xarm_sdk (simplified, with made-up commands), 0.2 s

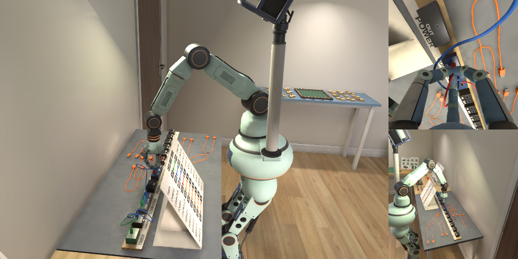R 467 158 80, -1 0 -100, 64 -77 -1, 1, tips 0 -9 145, 7 4 145, -8 4 145. Base. Camera 201 1372 843, 6 -91 -41, -100 -8 4
arm.set_servo_cartesian([467.4, 158.4, 80.2, -179.7, 0.2, 39.5])
arm.set_gripper_position(6)
arm.move_thumb(0.0, -8.8, 145.3)
arm.move_index(7.1, 3.8, 144.7)
arm.move_middle(-7.6, 4.1, 144.9)
base.move(0.0, 0.0, 0.0)

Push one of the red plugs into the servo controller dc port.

arm.set_servo_cartesian([466.9, 158.5, 75.2, -179.5, 0.2, 39.4])
arm.set_gripper_position(0)
arm.move_thumb(0.0, -6.8, 144.4)
arm.move_index(3.4, 2.0, 142.9)
arm.move_middle(-4.0, 2.3, 143.2)
